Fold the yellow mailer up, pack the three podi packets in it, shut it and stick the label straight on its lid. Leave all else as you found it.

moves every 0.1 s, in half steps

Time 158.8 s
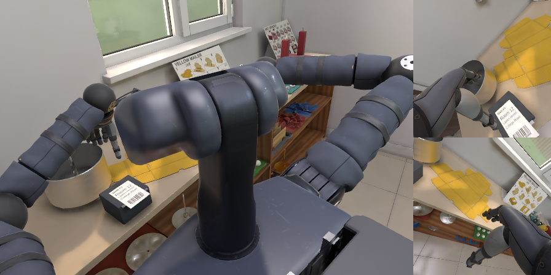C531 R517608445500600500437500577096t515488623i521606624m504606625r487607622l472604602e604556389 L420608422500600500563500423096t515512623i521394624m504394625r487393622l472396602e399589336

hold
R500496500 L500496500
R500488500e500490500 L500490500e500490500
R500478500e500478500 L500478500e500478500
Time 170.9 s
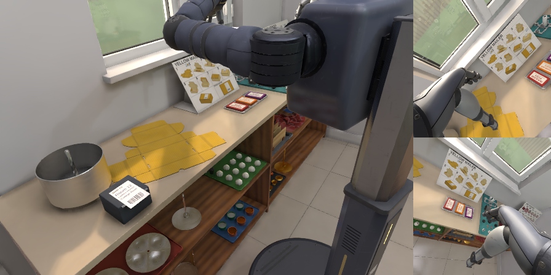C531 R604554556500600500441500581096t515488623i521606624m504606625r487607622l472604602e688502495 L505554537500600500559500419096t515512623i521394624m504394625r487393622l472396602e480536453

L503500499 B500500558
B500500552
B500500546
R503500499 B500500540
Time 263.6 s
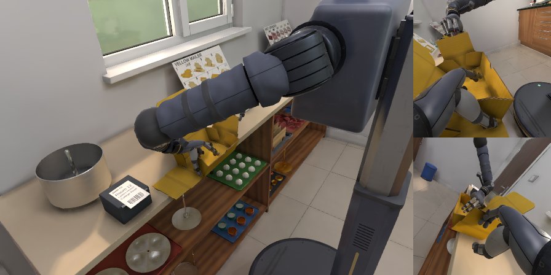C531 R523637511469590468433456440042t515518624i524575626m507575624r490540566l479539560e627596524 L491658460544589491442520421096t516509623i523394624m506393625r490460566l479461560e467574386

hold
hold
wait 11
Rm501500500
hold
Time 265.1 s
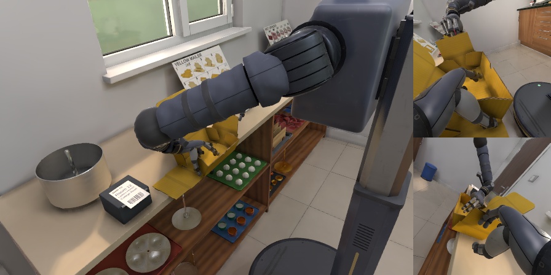C531 R523637511469590468433456440042t515518624i524575626m506575625r490540566l479539560e627596524 L491658460544589491442520421096t516509623i523394624m506393625r490460566l479461560e467574386

R508500511t500492500i500508499m501509500 L499502497t499493502i500508501m500509500
R521498529t500483500i500517499m500520499 L497502496t499494502i500512501m500512500
R532494542t500476500i500524499m500531498 L497502494i500512501m500511500
R536488547t500477499i500521500m499534496 L497500494t499498501i500511500m500512500
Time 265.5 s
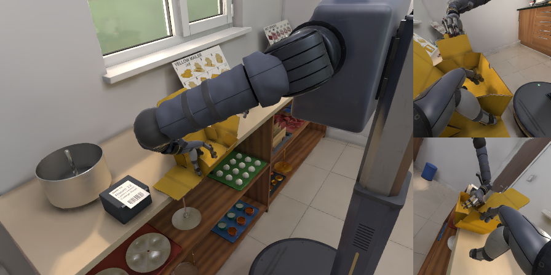C531 R528636518469590468433456440083t515500625i524595625m507599625r490540566l479539560e630594525 L490658459544589491442520421083t516504625i523407626m506405625r490460566l479461560e467574386

R531474535501504498500t500484499m499519499 L491498486t499500500i500512500m500512500
R521456516505514496500m499503501e539462516 L481492476i500511500m500512500
R509456491507524490500i500503499m500494502 L475476471t499503499i500511500m500512500
R503474470508530489500 L477454476i500511500m500512500
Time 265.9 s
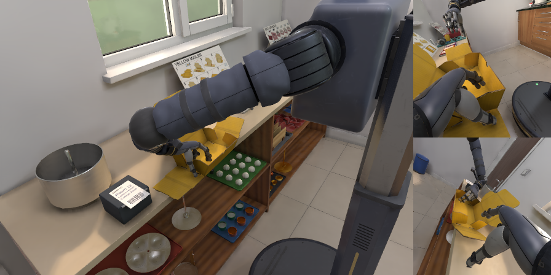C531 R532628520470592476424462448096t515488623i524604625m506608625r490540566l479539560e638587528 L486654455544589491442521421069t515505624i523421626m506420626r490460566l479461560e465572381

R498486458508532489500m500497501 L479440489501498503500t500491501i500502500m500503499r500500499l500500499
R494490456508534489500 L482432499501496507500t500497500i500502500m500503500l500501500
R490494456508534489500 L487440507500494513500t500489500i500502500m500502500l500500501
R486496454508534489500 L494460511499490522500t500492499l500500501
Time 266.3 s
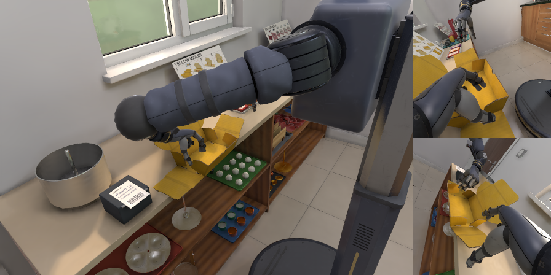C531 R531627512474596488411471464096t515488623i524606624m506606625r490540566l479539560e643581529 L483642454539592492443517419060t515499625i523424626m506424625r490460566l479461559e462562375

R481502456507534488500 L499474515501486528500t500490500
R474508456502534488500 L502480517502484530500t500489500
R471512457502536488500 L504484518502484530500t500488500r500500501
R467514460503536486500 L505486521502484530500t501492499i500505499m500504499r500499500l500500499
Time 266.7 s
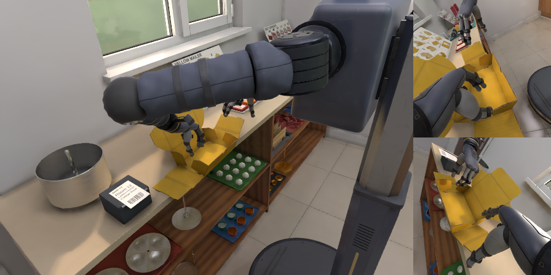C531 R525629501482598497402482491096t515488623i524606624m506606626r490540566l479539560e637592524 L482637459515599497452505413042t515484625i523427626m506427625r490460566l479461560e460551373

R466516459503536486500 L509490534502486526500t501481497i499511498m500510497r500499498l501500497
R466518459503534486500 L516498554502490522500t500499500i501500500m500501500r499500500l501500500
R474514468501526489500 L516504550501494514500t500500501i501496501m500497501r500500501l500500501
R487504486 L508502527i501493501
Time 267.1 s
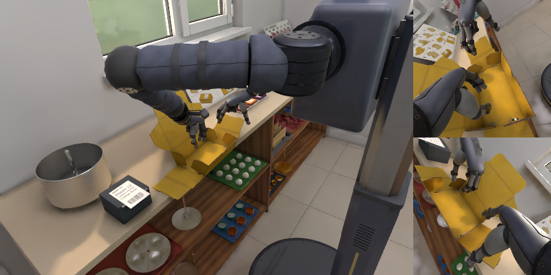C531 R519632494491600501401491512096t515488623i524606624m506606626r490540566l479539560e623606513 L484637468502600498457499410035t515479624i524428626m506429625r490460566l479461560e459540386

hold
Lm500499500
R501500498
R500502500500502500500
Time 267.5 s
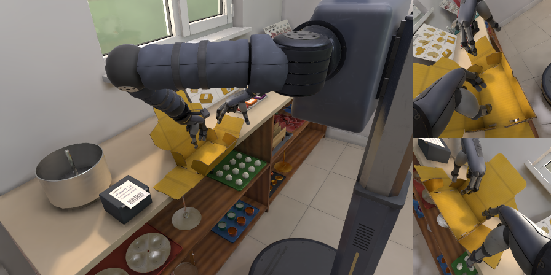C531 R519632494491600501401491512096t515488623i524606624m506606626r490540566l479539560e622606513 L484637468502600499457500410038t515480625i524427625m506427625r490459566l478461560e459539387

L500500500499500502500
R500500500500500500500 L503500499
hold
L503500499
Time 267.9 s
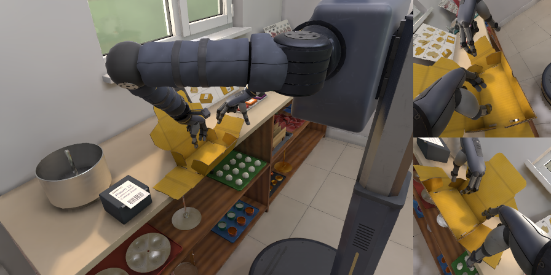C531 R519632494491600501401491513096t515488623i524606624m506606626r490540566l479539560e622607513 L484637468501600498457499410038t515480625i524427625m506427625r490459566l478461560e460538388

hold
hold
R478512465505512496500 L499536502500498500500
R456526431508526493500 L496572503500494500500
R451544426507532492500 L496588500501494498500
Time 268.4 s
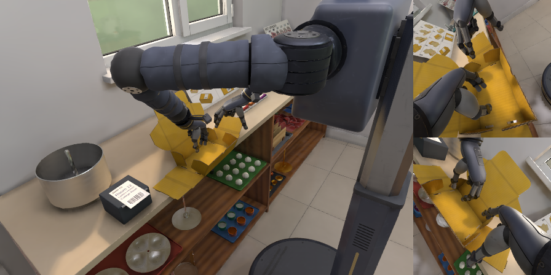C531 R517634489493600503402493519096t515488623i524606624m506606626r490540566l479539560e614613505 L485642469501600498458499409038t515480625i524427625m506427625r490459566l478461560e460543391

R461562442504532493500 L496584500502496501500
R479578464503526495500 L500562500
R492582485502520496500 L502536501500498500500
R496576498499510497500 L501524503
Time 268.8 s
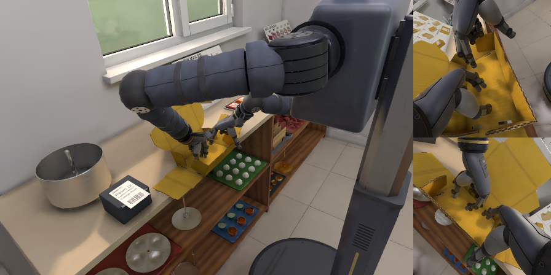C531 R509651479500600507409497541096t515488623i524606624m506606626r490540566l479539560e608619490 L484658469502600498461499408038t515480625i524427625m506427625r490459566l478461560e462555392

R491562504497504496500 L500524500
R476534514497500494500
R465510522496500491500 L500514496
R473516520497500494500 L499514497t499499499
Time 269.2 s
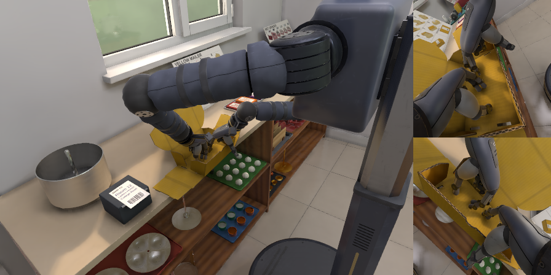C531 R505659481505600505410502543096t515488623i524606624m506606626r490540566l479539560e603619489 L484660469501600499462499408038t516480625i524427625m506428625r490459566l478461560e462557392

R488530509
R499526502 Lm501499501
R504524502 Lt498499500m501498501
Rm501503501 Lt499499500
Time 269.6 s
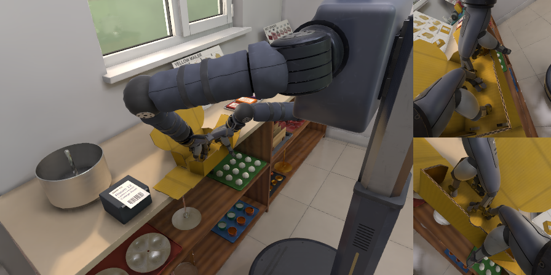C531 R504660482503600506410500543096t515488623i524606624m505604624r490540566l479539560e603619489 L484660469501600500462500408038t515480624i524427625m506428625r490459566l478461560e462558392

R503522504m502504501
Rm502505501
hold
Rm501506501 Lt499498500
hold
Rm502507501 Lt498498501m500497502
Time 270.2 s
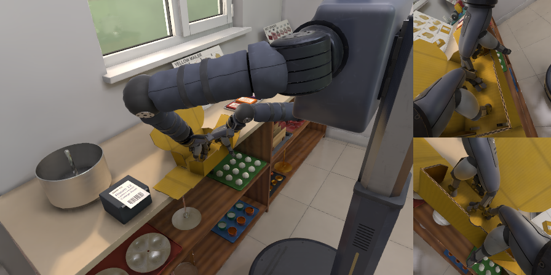C531 R504660482502600506410499543096t515488623i524606624m506604625r490540566l479539560e603619489 L484660469501600499462500408038t515480624i524427625m507428625r490459566l478461560e462557392

Rt500500499
Rm502508501
hold
Rt500500499m502508501
Rt500498499
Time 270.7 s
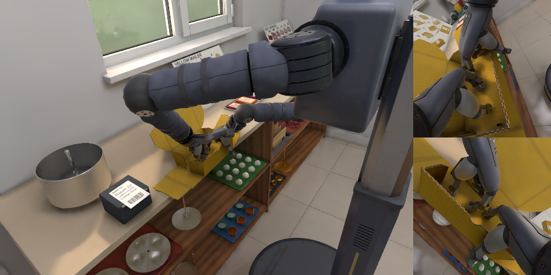C531 R504660482501600506410498543096t515486621i524606624m506605626r490540566l479539560e603619489 L484660469501600499462499408037t515479625i524427625m506427625r490459566l478461560e462557392

Rt500497499m502509500
Rt500497499 Lt499500499
Lm500497501
Rm501510500
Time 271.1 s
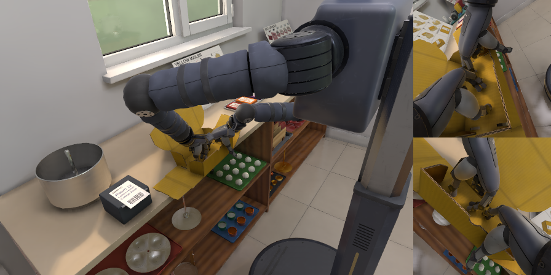C531 R504660482501600506410498543096t515483620i524606624m506605626r490540566l479539560e603619489 L484660469501600499462500408037t515479624i524427625m506428625r490459566l478461560e462557392

L498510499t499504500i500496500m501492501
Rt499500500m501511499 L498492499t499514500i500485500m501481501
L499466502t499526499i500475499m501473500
Rt499501501 L498432504t501524500i500473499m500471498
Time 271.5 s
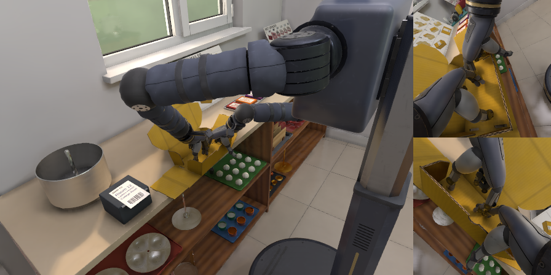C531 R503660482501600506410499543096t515483620i524606624m507612625r490540566l479539560e603619489 L484657469501600499462500408064t514491625i524413626m507411626r490459566l478461560e461553393

Rt500502501m501503500 L496412498t501521498i500480498m499481498
Rt500501501m501499501 L484412482t501511499i500491499m499490499
Rm500497501 L476426469499502497500i500496499m500499500
Rt500499500m500495502 L472456460499508486500m500501501
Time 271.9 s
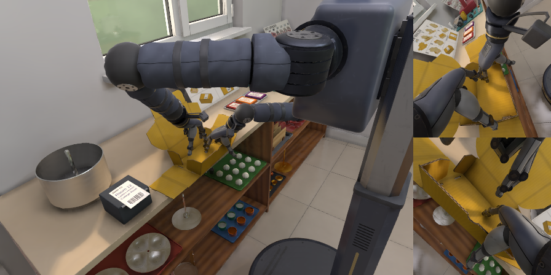C531 R504661482502600506409499542096t514484621i524607624m507615624r490540566l479539560e603619489 L481637464503600499460500408096t515512623i524394624m506393625r490459566l478461560e459538385

Rt500499499i500498501m500493502 L473484458497514476500
Rt500500499m500491503 L477498463498516470500
Rm500490503 L487502477499516468500
Rm500489503 L494504485499516468500
